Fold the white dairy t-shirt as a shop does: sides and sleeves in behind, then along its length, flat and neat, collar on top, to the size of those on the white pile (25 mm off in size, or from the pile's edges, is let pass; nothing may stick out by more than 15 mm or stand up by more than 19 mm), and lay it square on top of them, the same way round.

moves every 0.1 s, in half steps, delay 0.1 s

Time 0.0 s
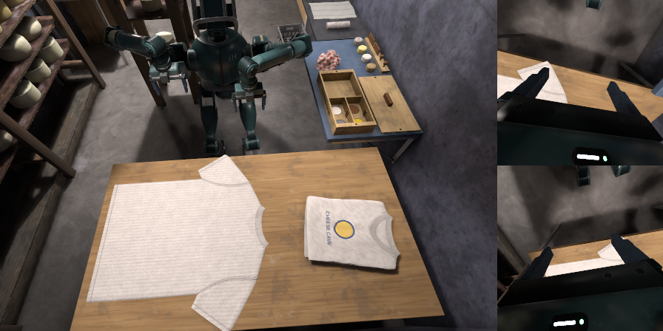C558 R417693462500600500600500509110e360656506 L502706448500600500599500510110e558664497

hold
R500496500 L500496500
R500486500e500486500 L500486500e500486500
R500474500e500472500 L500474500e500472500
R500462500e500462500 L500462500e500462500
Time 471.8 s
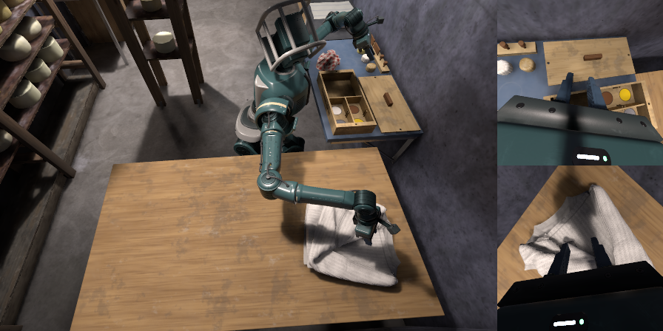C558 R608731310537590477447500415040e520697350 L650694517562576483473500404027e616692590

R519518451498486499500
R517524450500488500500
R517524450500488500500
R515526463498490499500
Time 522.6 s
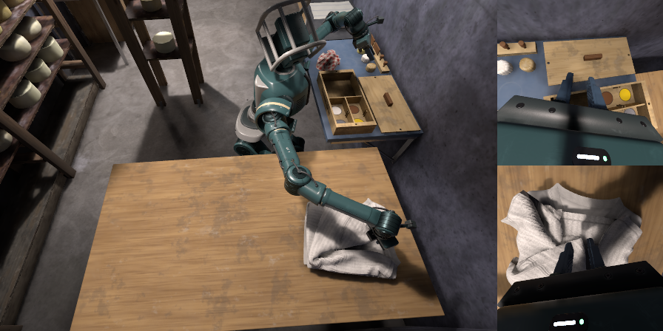C558 R617742315523597508532500405027e542692351 L650694517562576483473500404027e616692590

R478482536497484501500
R476482542498480504500
R473482547498476504500
R471482553498474504505
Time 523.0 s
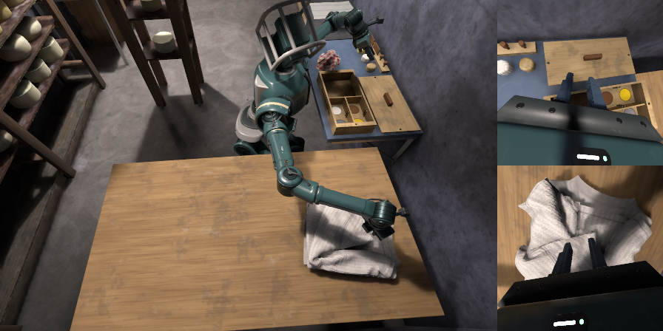C558 R613739323521597509545499411030e536692350 L650694517562576483473500404027e616692590

R469484556498474504500
R469486561498472504500
R467488560498472504500
R468490558498472504504
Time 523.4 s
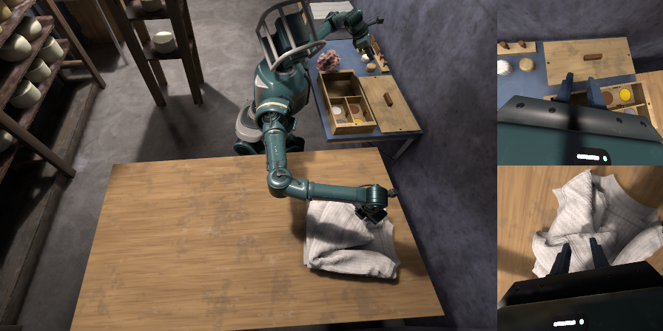C558 R606735336516598511562499422035e528694350 L650694517562576483473500404027e616692590

R469494556498474504500
R470496554498474504500
R472498551498476504500
R476500546498480504504
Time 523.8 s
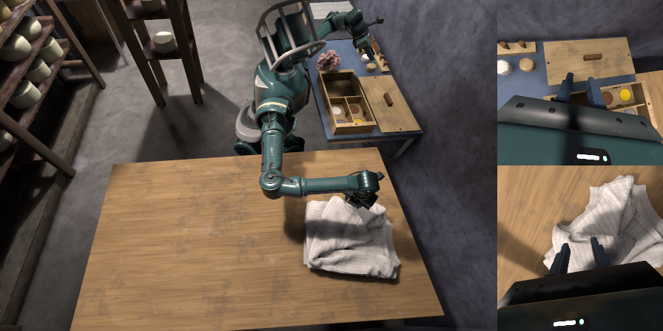C558 R599734348512599512577499436039e522696350 L650694517562576483473500404027e616692590

R479502539500482504500
R484502530501484503500
R491502518
R497502505500498500500
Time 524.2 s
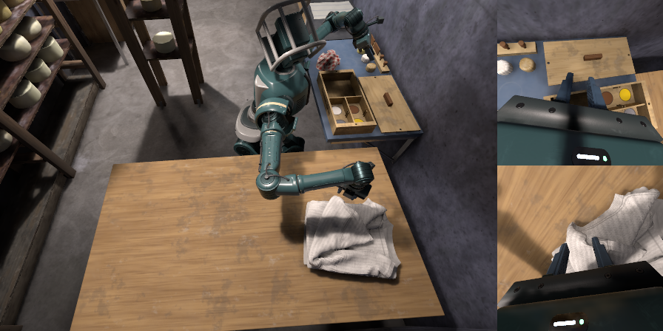C558 R595734356508599513584500446043e519698350 L650694517562576483473500404027e616692590

hold
hold
R499502502492498503500
R500506504485496508497
R501508507480494510500
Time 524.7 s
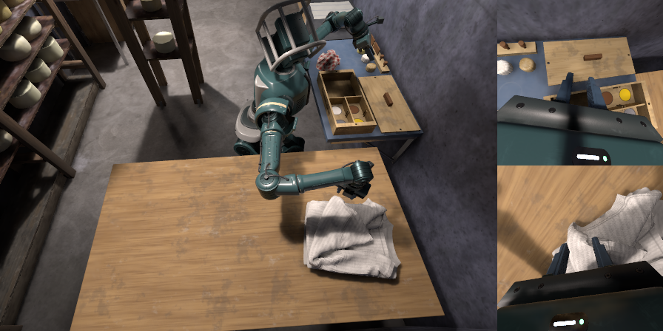C558 R595734356507599510585499447043e519698350 L650694517562576483473500404027e616692590

R501508507477492511500
R501510507474490512500e524480500
R500512509472490513500
R502510510470490512500
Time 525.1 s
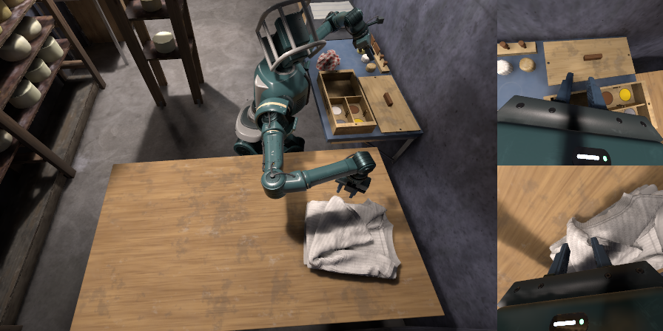C558 R595736358499600493588498452040e524695350 L650694517562576483473500404027e616692590

R500512509470490512497
R500512509469490514500
R502510510469490514500
R502510510472490513500
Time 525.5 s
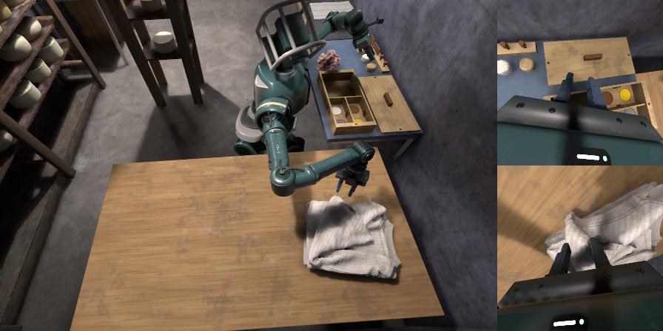C558 R595739360490595470591497460037e531691350 L650694517562576483473500404027e616692590

R500510509472492513500
R500510509474492512500
R501510507477492511500
R501508507478492509497e537484511
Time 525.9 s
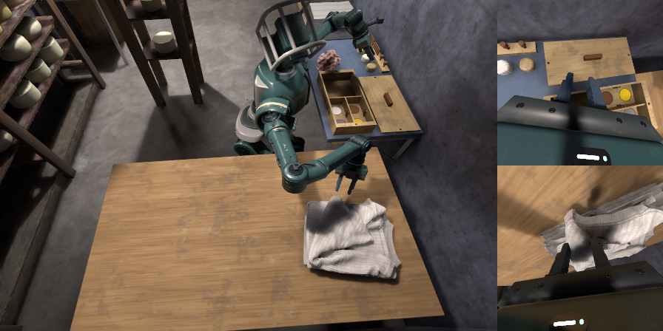C558 R596741362484585450594498467037e541688352 L650694517562576483473500404027e616692590

R499508506481494508500e531490508
Re517494506
hold
R500500500500500500500
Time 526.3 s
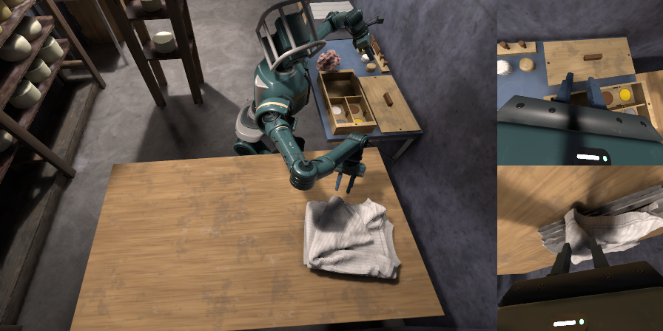C558 R596742363482577438596500471034e547686353 L650694517562576483473500404027e616692590

hold
hold
hold
R499508497502488510500
R498516495505478518495
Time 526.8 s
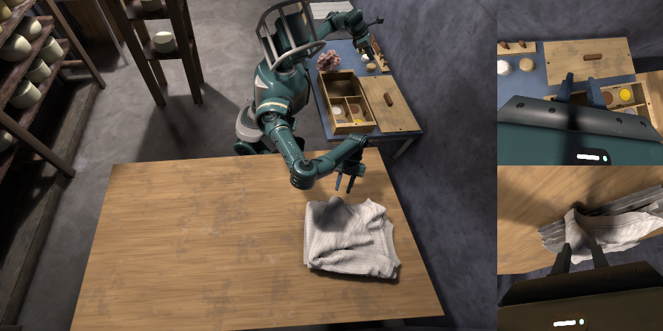C558 R596742363482577438596500472034e547686353 L650694517562576483473500404027e616692590

R498520495508474521500
R498520495506474520496
R499520493506474520500
R497520492506476520500
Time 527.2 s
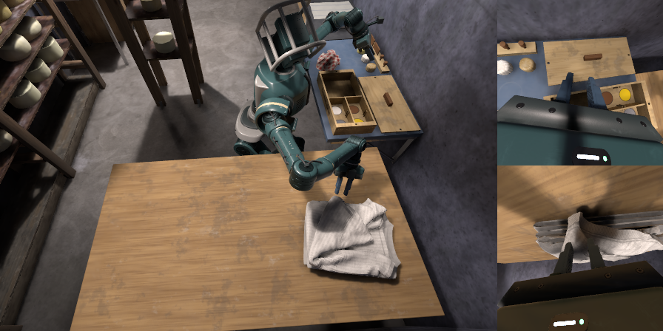C558 R595747362482576438598517492027e547687353 L650694517562576483473500404027e616692590

R496518489503486512500
R497518488
R495518487
R495516487
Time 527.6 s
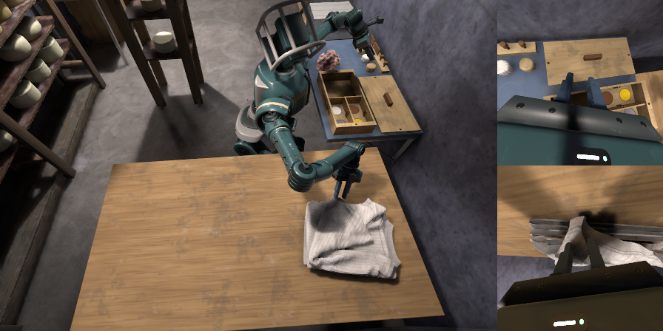C558 R595751359481576438597524501027e546689353 L650694517562576483473500404027e616692590

R497510492
hold
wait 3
R501502498500500500497
R502504496500500500492
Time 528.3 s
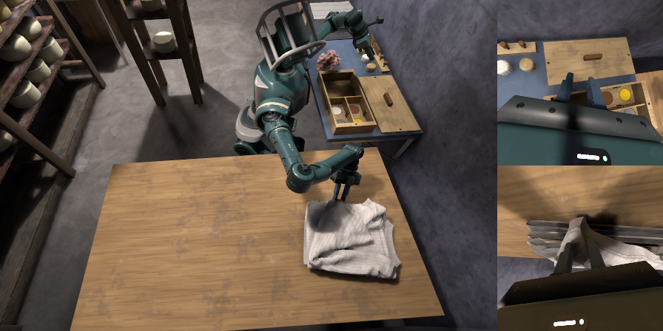C558 R594753358481576438597524501027e545690352 L650694517562576483473500404027e616692590

hold
hold
hold
R500500500500500500494
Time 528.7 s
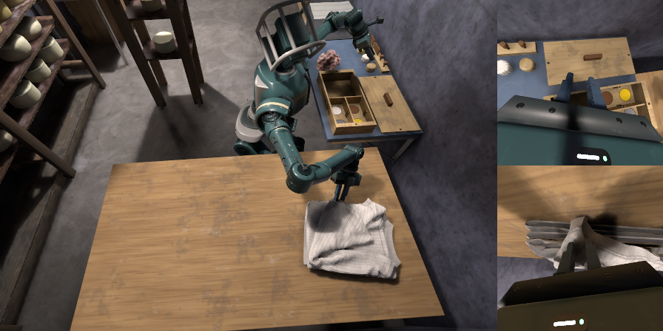C558 R594753358481576438597524501019e545690352 L650694517562576483473500404027e616692590

hold
hold
hold
R500500500500500500493
R500500500500500500493
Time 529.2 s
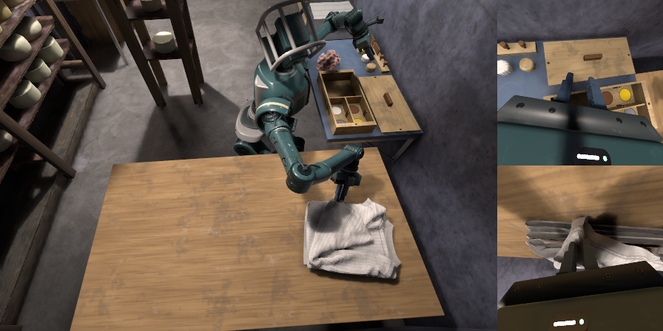C558 R594753358481576438597524501009e545690352 L650694517562576483473500404027e616692590

hold
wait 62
R498490504
R494482508
R493478510
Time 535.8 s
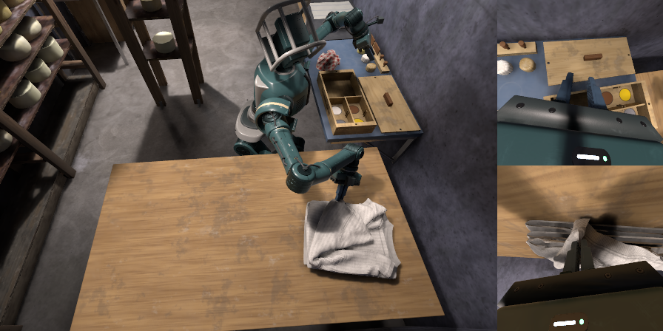C558 R594752358481576438597524501005e545690352 L650694517562576483473500404027e616692590

R492476507
R492478507
R492478507
R489480508505500498500
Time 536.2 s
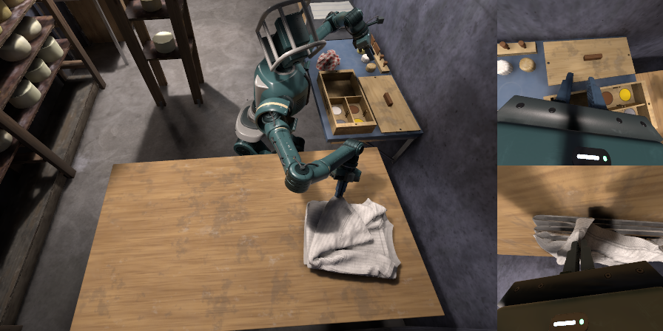C558 R592748360481576438597524501005e543689352 L650694517562576483473500404027e616692590

R485480508511500496500
R481482507512500494500
R481482507512498494500
R483482508513498495500
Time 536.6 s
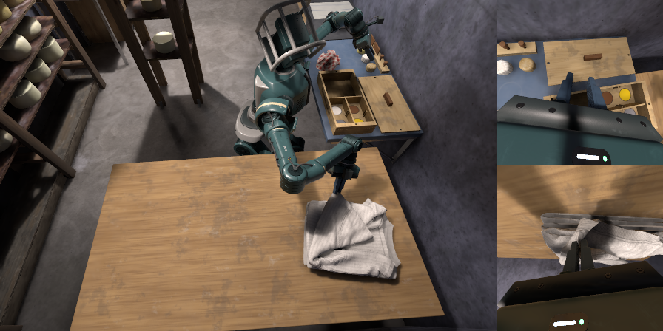C558 R589743361484581443598521502005e537689351 L650694517562576483472500404027e616692590

R483484508512500497500
R489490504
hold
R500500500500500500500
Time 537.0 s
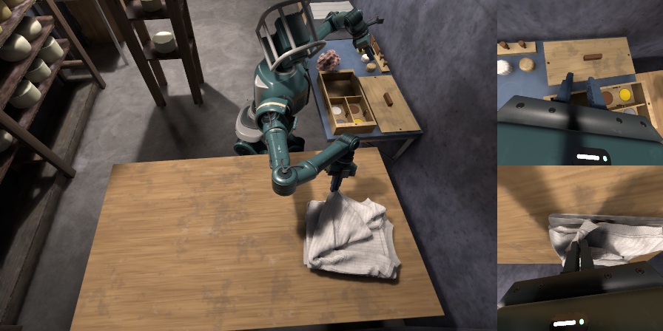C558 R586740363487585449598518504005e531691350 L650694517562576483473500404027e616692590

hold
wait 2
R503484493
R506468487
R507462486
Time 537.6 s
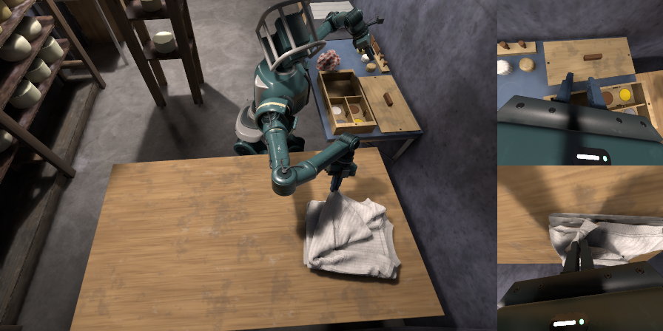C558 R586739362487585449598518504005e531691350 L650694517562576483473500404027e616692590

R508462484
R508464484e498482504
R508464484e496474505
R510464478e500480504
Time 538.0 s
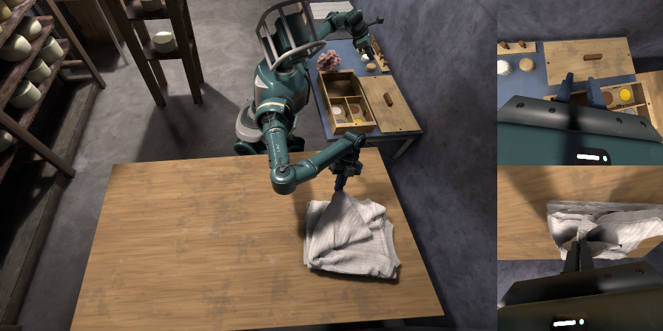C558 R588731359487585450598518504005e530688351 L650694517562576483473500404027e616692590

R513464473e498482504
R515466469e500482504
R516466470e503484504
R516466470e503484504
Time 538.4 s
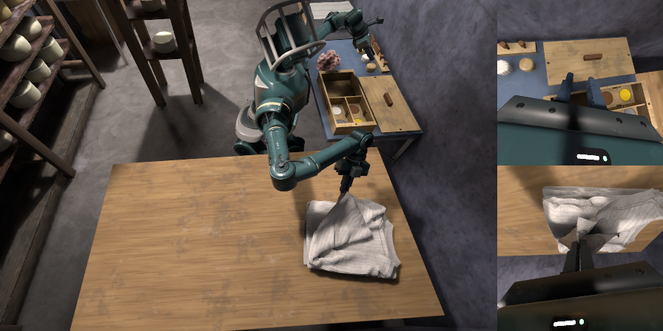C558 R591723353487585450598518504005e530684352 L650694517562576483473500404027e616692590

R515466469
R515470467499500497500
R519474465499500493500
R519476465497500492500
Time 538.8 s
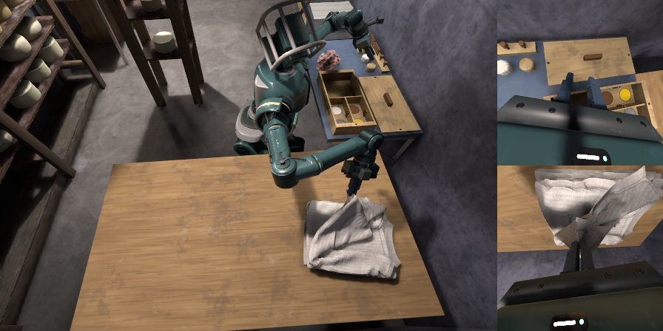C558 R594716346487586450598517504005e531681353 L650694517562576483473500404027e616692590

R519476465497500492500
R519476465499500493500
R519476465499500493500
R520480463499500493500
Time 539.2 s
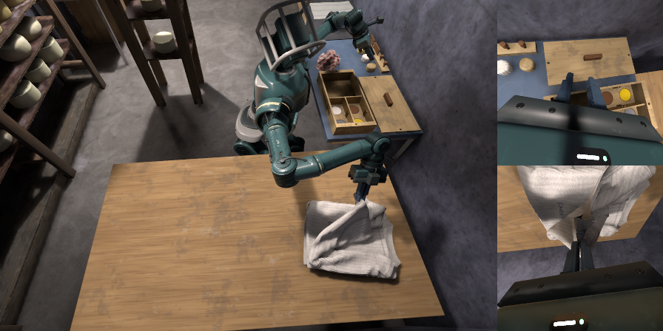C558 R598711338492586449599512504005e531680353 L650694517562576483473500404027e616692590

R519486465499500493500
R521490466499500493500
R521490466497500492500
R518490467497500492500
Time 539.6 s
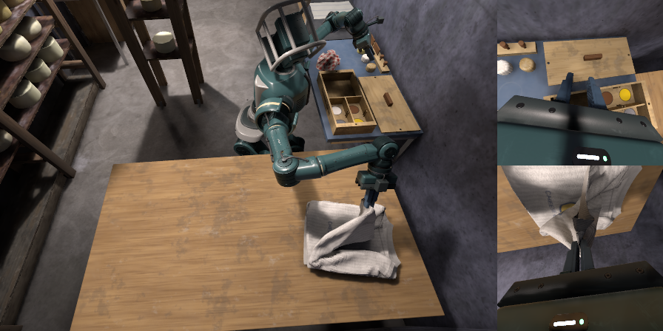C558 R603707330496586449600507504005e533679353 L650694517562576483473500404027e616692590

R517490468499500493500
R511492481
hold
R500500500
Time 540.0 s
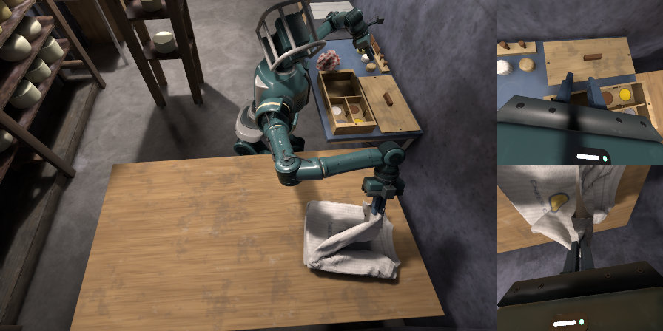C558 R606705324500585448600502504005e534679353 L650694517562576483473500404027e616692590

hold
hold
hold
hold
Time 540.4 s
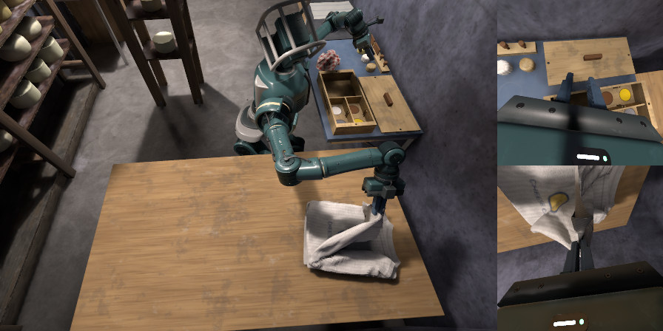C558 R606705324500585448600502504005e534679353 L650694517562576483473500404027e616692590

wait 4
R510506487499500497500
R523512475499500493500
R527516471499502493500
R527514471499502493500
